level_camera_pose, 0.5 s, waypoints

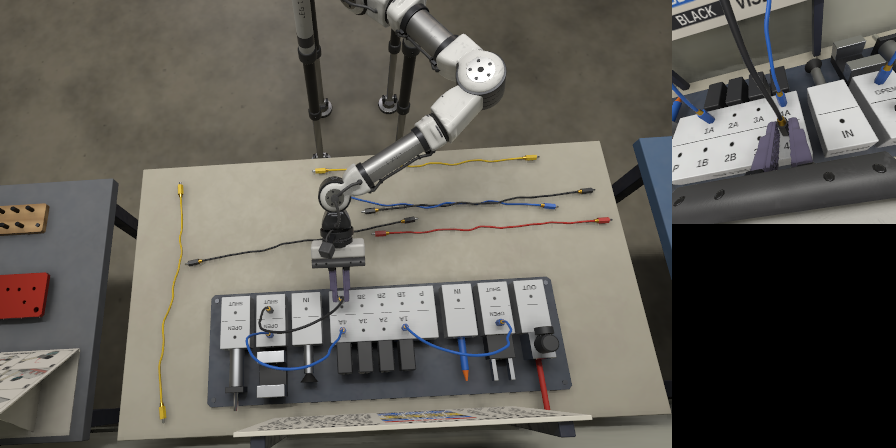R -34 1012 190, 3 57 -82, -100 0 -4, 13. Base. Camera 1110, -4 94 33, 100 4 0
R492753298503557418400500496013 B500500500

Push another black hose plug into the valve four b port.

R492756295503558418400500496000
